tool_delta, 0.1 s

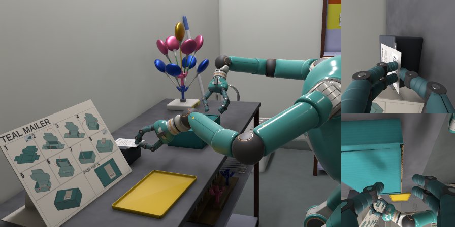R 164 473 1668, -25 77 -59, 91 -1 -41, 47, tips 0 -33 145, 12 32 146, -12 31 147. L -144 513 1399, -82 46 32, 43 89 -17, 0, tips 0 8 145, 12 -7 146, -12 -8 146. Base. Camera 593, -2 28 96, 100 6 0

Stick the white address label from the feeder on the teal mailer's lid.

R501496499501501500499t500501500i500501500m500499500 L500497497500500500500t500490496i500509496m500506497 B500500500
